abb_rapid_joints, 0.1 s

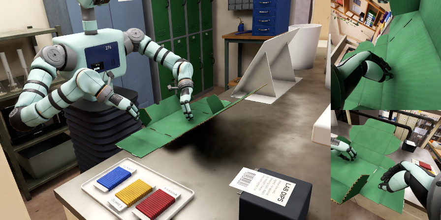R joints 36 51 -16 117 83 -88 83, 501 -179 86, -2 52 -86, 100 -1 -4, 7, tips 12 29 105, 18 49 105, 4 49 105. L joints 56 31 -43 90 64 -65 12, 583 30 18, 31 -1 -95, -53 83 -18, 7, tips 12 -30 105, 18 -50 106, 3 -49 105. Torso joints 266. Base. Camera 1175 -693 456, -65 65 -39, 73 68 -9
T_ROB_R: MoveAbsJ [35.9,50.5,-16.5,116.6,82.8,-87.5,83.1], vmax, fine, tool0;
T_ROB_R: g_MoveTo 7.5;
T_ROB_R: Set_thumb [12.5,29.0,104.9];
T_ROB_R: Set_index [17.6,48.8,104.8];
T_ROB_R: Set_middle [3.5,49.4,105.1];
T_ROB_L: MoveAbsJ [55.9,31.1,-42.7,90.2,63.9,-65.5,12.4], vmax, fine, tool0;
T_ROB_L: g_MoveTo 6.9;
T_ROB_L: Set_thumb [12.4,-29.7,104.7];
T_ROB_L: Set_index [18.0,-49.5,105.6];
T_ROB_L: Set_middle [3.4,-48.9,105.2];
Set_torso [265.8];
Set_base [0.0,0.0,0.0];

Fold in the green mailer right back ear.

T_ROB_R: MoveAbsJ [37.8,48.5,-16.5,108.6,82.4,-84.5,76.2], vmax, fine, tool0;
T_ROB_R: g_MoveTo 7.4;
T_ROB_R: Set_thumb [13.2,29.2,104.2];
T_ROB_R: Set_index [17.7,49.6,105.5];
T_ROB_R: Set_middle [3.6,49.8,105.7];
T_ROB_L: MoveAbsJ [55.3,30.9,-42.9,89.6,63.5,-64.6,11.8], vmax, fine, tool0;
T_ROB_L: g_MoveTo 18.9;
T_ROB_L: Set_thumb [18.4,-17.8,105.7];
T_ROB_L: Set_index [18.3,-48.8,105.9];
T_ROB_L: Set_middle [3.4,-49.1,105.3];
Set_base [-0.2,0.0,0.0];
